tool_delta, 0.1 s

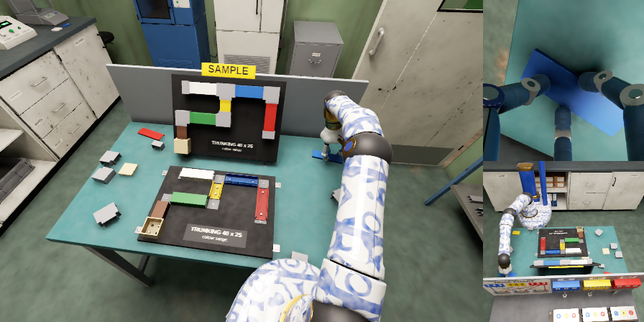R 378 669 618, 23 97 -7, -92 24 30, 35, tips 0 -24 147, 23 12 148, -23 13 148. Base. Camera 1553, 0 76 66, 100 0 0

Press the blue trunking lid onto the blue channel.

R500500501500500500483t500500499i494498497m506498497 B500500500
